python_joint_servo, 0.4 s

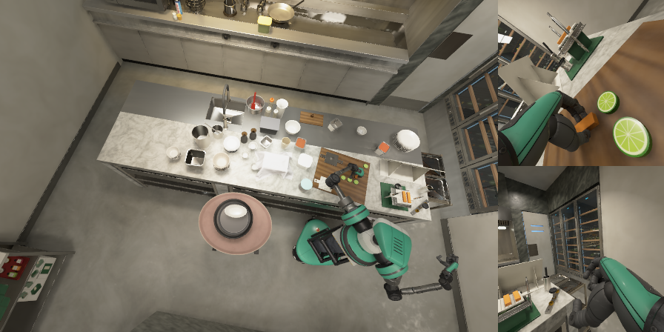R joints -3 40 38 122 82 -58 21, 457 -355 320, 51 66 -55, 84 -25 48, 27, tips 17 18 107, 16 76 108, 6 44 74, -10 40 66, -22 39 60. L joints 23 80 -39 83 127 -41 -81, 478 450 28, 25 1 -97, -63 76 -16, 20, tips 15 -28 124, 24 -62 126, 6 -63 125, -10 -41 58, -21 -41 52. Torso joints 372. Base. Camera -873 415 1925, 22 30 -93, 88 -48 5
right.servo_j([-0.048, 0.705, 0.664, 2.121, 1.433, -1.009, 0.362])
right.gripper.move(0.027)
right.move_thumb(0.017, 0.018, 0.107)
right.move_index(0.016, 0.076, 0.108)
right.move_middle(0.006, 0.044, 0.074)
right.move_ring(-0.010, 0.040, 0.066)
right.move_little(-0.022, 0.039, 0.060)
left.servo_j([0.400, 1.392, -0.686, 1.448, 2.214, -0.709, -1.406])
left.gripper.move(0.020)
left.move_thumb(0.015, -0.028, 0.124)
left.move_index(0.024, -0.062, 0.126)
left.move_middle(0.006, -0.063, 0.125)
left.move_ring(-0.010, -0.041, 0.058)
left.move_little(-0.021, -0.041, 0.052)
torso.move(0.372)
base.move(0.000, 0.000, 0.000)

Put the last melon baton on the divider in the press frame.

right.move_thumb(0.017, 0.017, 0.106)
right.move_middle(0.006, 0.044, 0.073)
right.move_little(-0.021, 0.039, 0.060)
left.servo_j([0.408, 1.405, -0.681, 1.458, 2.211, -0.719, -1.389])
left.gripper.move(0.005)
left.move_thumb(0.016, -0.040, 0.121)
left.move_index(0.023, -0.055, 0.124)
left.move_middle(0.006, -0.058, 0.123)
left.move_ring(-0.011, -0.043, 0.056)
